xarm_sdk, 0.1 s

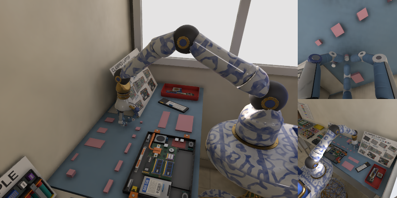R 621 -71 819, 0 1 -100, 87 50 1, 19, tips 0 -18 133, 15 9 133, -15 9 133. Base. Camera 303 649 1401, 23 -84 -50, -97 -26 0
arm.set_servo_cartesian([620.5, -70.8, 819.2, 179.7, -0.3, 119.9])
arm.set_gripper_position(115)
arm.move_thumb(0.0, -17.6, 132.5)
arm.move_index(15.4, 8.5, 132.8)
arm.move_middle(-15.4, 8.6, 132.8)
base.move(0.0, 0.0, 0.0)

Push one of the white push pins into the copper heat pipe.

arm.set_servo_cartesian([620.3, -70.7, 810.8, 179.7, -0.2, 119.8])
arm.set_gripper_position(116)
arm.move_thumb(0.0, -17.6, 132.6)
arm.move_index(15.7, 8.7, 132.9)
arm.move_middle(-15.7, 8.7, 133.0)
base.move(0.0, -0.2, 0.0)
